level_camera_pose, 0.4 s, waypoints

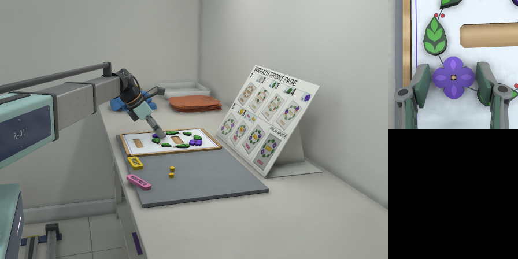R -117 440 1382, 55 82 17, 29 0 -96, 54. Base. Camera 476, 1 30 96, 100 -2 0
R471610595555582517529500404054 B500500500

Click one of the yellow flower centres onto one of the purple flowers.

R473601584549586518535500406054
